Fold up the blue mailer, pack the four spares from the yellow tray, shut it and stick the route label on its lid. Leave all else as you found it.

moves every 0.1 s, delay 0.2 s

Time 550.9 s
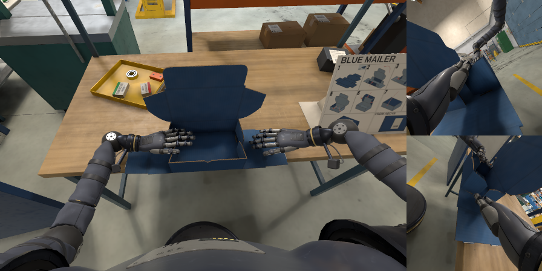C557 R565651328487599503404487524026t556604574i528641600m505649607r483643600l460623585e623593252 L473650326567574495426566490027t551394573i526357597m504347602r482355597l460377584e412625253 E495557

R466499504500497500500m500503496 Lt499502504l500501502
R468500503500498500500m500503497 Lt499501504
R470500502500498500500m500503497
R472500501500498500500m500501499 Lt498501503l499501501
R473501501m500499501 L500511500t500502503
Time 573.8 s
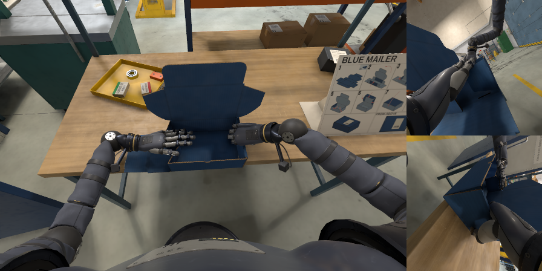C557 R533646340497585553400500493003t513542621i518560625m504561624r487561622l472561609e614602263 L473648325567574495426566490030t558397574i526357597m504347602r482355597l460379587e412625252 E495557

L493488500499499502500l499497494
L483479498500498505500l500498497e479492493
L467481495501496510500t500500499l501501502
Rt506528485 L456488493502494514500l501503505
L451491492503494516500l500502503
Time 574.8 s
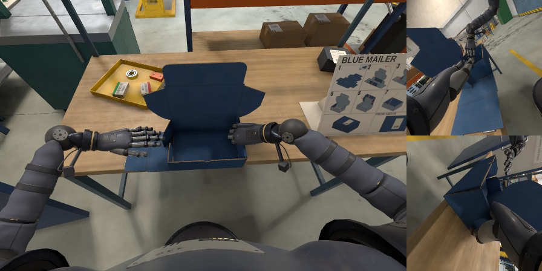C557 R533646340497585553400500494003t512542621i518560625m504561624r487560622l472561609e614602263 L441639320537593506410538480029t556396574i526357597m504347602r482355597l460377585e389614240 E495557

L495523496497493512500
L511520506497497510500
L523512512498500508500
L529505512499501505500
L532501508499501503500
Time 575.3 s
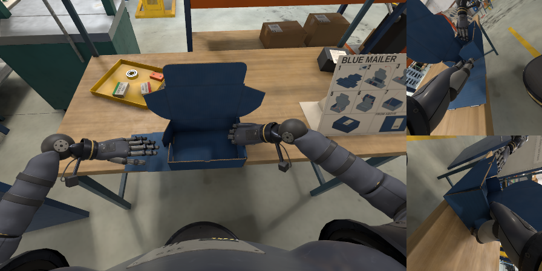C557 R533646340497585553400500494003t512542621i518560625m504561624r487560622l472561609e614602263 L435649318515599505407516467029t556396574i526357597m504347602r482355597l460378586e385610234 E495557

L533498506499499503500
L532497507499495504500
L530496509498490504500
L526496509498486504500e521513510
L522495509498483504500t502501500
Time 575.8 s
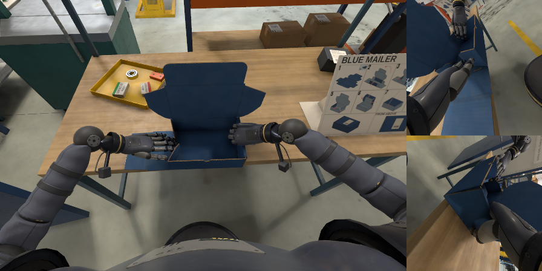C557 R533646340497585553400500494003t512542622i518560625m504561624r488560622l472561609e614602263 L452649322507600503407507463029t556396574i526357597m505346601r482355597l460378586e391615243 E495557

L519495508497482504500m497500501
L513492506498484502500t503501500m496501501
R499503498500499501500 L501485499502490498500t503501500
L491479492506497493500t503501500m494501502
R499503498 L484475486509501489500t502500500
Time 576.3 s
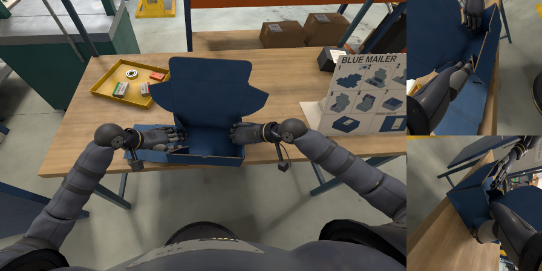C557 R533646340498585553400501495003t513542622i518560625m504560624r488558622l472560609e613603263 L461645325501600500421501439030t557397574i526357597m509347602r482355597l460378586e401621248 E495557

Rt504529485i502479492 L484476485509503488500m494498498
L491486490506502493500t497499500m495499499
Lt496499500m500500499
Lt497499500m503500500
hold
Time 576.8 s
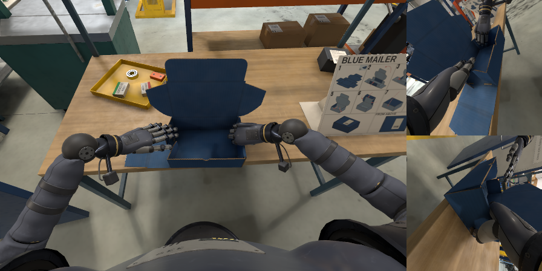C557 R534646340497585553400500494003t513542622i521560625m504560624r488559622l472560609e614602263 L456635320517598513422521442030t557397574i526357597m501346602r482355597l460378586e394617235 E495557

hold
hold
L500501499
hold
hold
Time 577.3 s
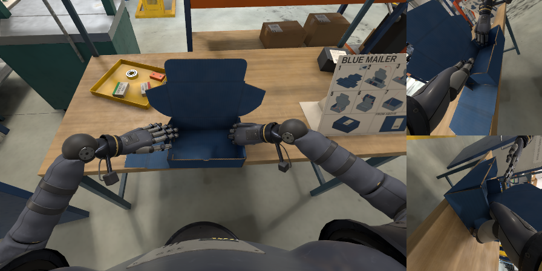C557 R533646340497585553400500494003t513542622i521560625m504560624r488559622l472560609e614602262 L456635320516598513422521442029t555396574i526357597m504347602r482355597l460378586e394617235 E495557

hold
L478503505500507499500e488491501
L456506510500513498500e477482504
L446507514501514498500e477480508
L449509514501514499500e484485512
L459516514500513501500
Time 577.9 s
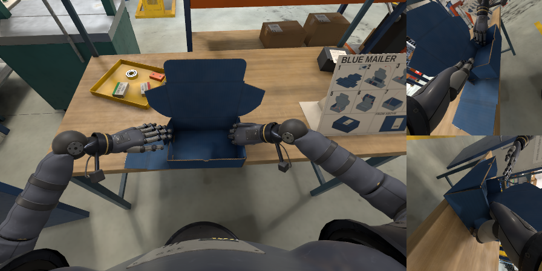C557 R533646340497585553400500494003t513542622i521560625m504560624r488560622l472560609e613602263 L447637321519598511417522449029t555396574i526357597m504347602r482355597l460378586e388614235 E495557

L472524514498511504500
L491526513497509507500
L508522511498508508500
L522513508498506507500
L531504506499504505500
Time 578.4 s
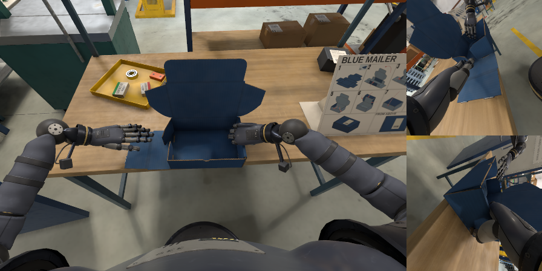C557 R533646340497585553400500494003t513542622i522560625m504560624r488560622l472560609e614602262 L429647328517598505407518469029t555396574i526357597m504347602r482355597l460378586e385610245 E495557

L535499504500502503500
L535499502500502501500m500499499
L534499502500502501500m500499498
L532499502
L531499502500501500500m500499498
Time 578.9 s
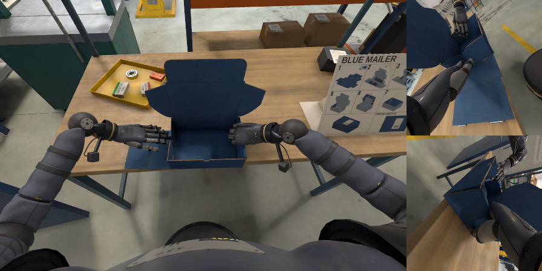C557 R533646340497585553400500494003t513542622i522560625m504560624r488560622l472560609e614602262 L444650331509600503403510476029t555396574i526357597m504347603r482355597l460378586e392613253 E495557

L529500501500502500500m500500499
L527500500m500501501
Rt504530484i498479491 L525500500500501500500t499500500
L516500501m500500501l500499499
L503500501t499499500
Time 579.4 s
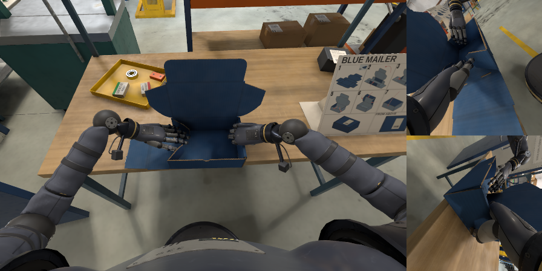C557 R533646340497585553400500494003t513542622i522560625m504560624r488560622l472560609e614602262 L460649331508600502403509479029t555396574i526357597m504347601r482355597l460378586e399616259 E495557

Ri502481492 L484500499t501500500
L467500496500499500500
L457500494500497499500l499500500
L453501492500496498500
L451503489500495497500e479491471
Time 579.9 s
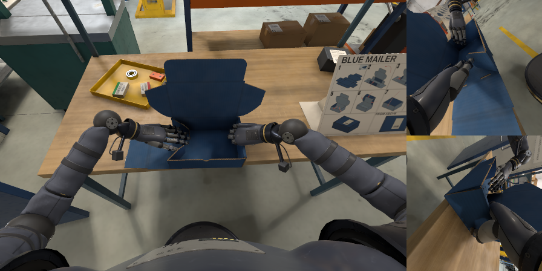C557 R533646340497585553400500494003t512542622i518560625m504560624r488560622l472560609e614602263 L457649331508600502403509479029t555396574i526357597m504346602r482355597l461377585e397615257 E495557

L452504486501494496500e481492466
R500503500500499500500 L463506475503492493500
R501503499500497500500 L474508464504490490500
R501503498500497500500 L480510458504490490500
R501503498500497500500 L483511458504490490500
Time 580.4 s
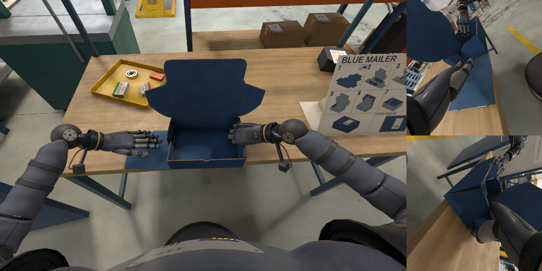C557 R533646340497585553400500494003t512542622i518560625m504560624r488560622l472560609e614602262 L433651323516598506407517469029t555396574i526357597m504347602r482355597l460377585e385611239 E495557

R501503498500496500500 L485512458504490490500
R502503498500496500500 L488512459505489490500
L490513459505489491500
L492515459505490492500
L493515459505490492500
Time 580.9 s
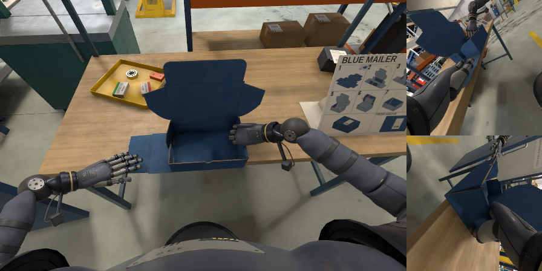C557 R534646339494585553401500488003t512542622i518560625m504560624r488560622l472560609e615601263 L425656301533592520420538454029t555396574i526357597m504347602r482355597l460377585e388607206 E495557

L494514462505491492500
L496508476503494496500
L499503492501498499500
hold
hold
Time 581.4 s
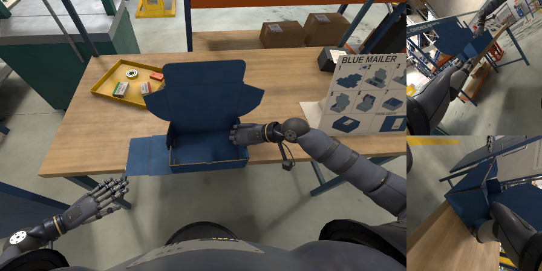C557 R534646340493585553401500487003t512542622i518560625m504561624r488560622l472560609e615601263 L421662282540585534435553445029t555396574i526357597m504347602r482355597l460377585e404606185 E495557

hold
Ri501480491r501496499
L501500501
L501499502
hold
hold
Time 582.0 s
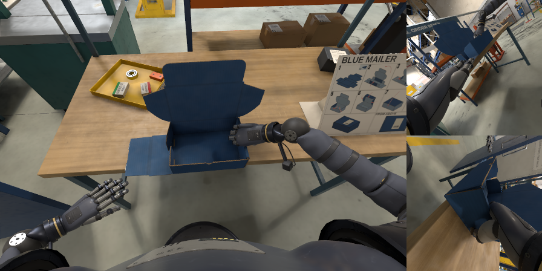C557 R534646339493585553401500487003t512542622i517560625m504561624r488560622l472560609e615601263 L421662282541585534435553446029t555396574i526357597m504347602r482355597l460377585e405606185 E495557

hold
R500501500t502516493i502490497m501497499r500498499 L505500498500498500500
R500496500500500500500t501500500i500499500m500499500r500499500 L509500495500496500500
R500479499499502500500t500499500i499501500m500502500r500502500l500502500 L511500494500496500500
R500462498497504500500t500498500i499503500m500503500r500503500l500503500 L510501495500496500500
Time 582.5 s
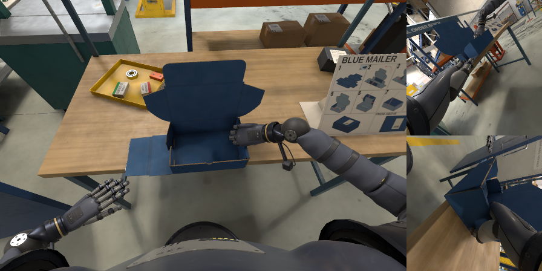C557 R534646339494585552401500487004t512541622i518560625m504561624r488560622l472560609e615600263 L422662281540585535436553444029t555396574i526357597m504347602r482355597l460377585e405606184 E495557

R499457496492504500500t500498500i499504500m500504500r500504500l500503500 L507508496500496499500
R495461494488503499500t501490500i500508500m500508500r500509500l500507500 L503515498501496498500
R487471494484502497500t502478501i502515500m500513501r500509499l500516500 L502519501502496498500
R479483493482502495500t502480501i502511500r500510499 L502519501502496499500
R471496493483502493500t502488501i503507500r500508499 L501515505501497499500
